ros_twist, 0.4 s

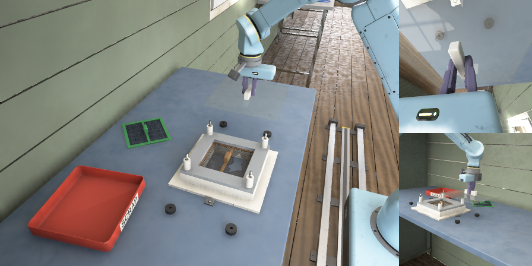R 521 -284 151, -1 1 -100, 100 0 -1, 15. Base. Camera 337 546 585, 31 -75 -58, -92 -38 0

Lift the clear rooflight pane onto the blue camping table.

twist: {linear: {x: 0.004, y: -0.281, z: -0.027}, angular: {x: 0.00, y: -0.02, z: 0.01}}
gripper: {position: 0.000}
cmd_vel: {linear: {x: 0.000, y: 0.000}, angular: {z: 0.000}}
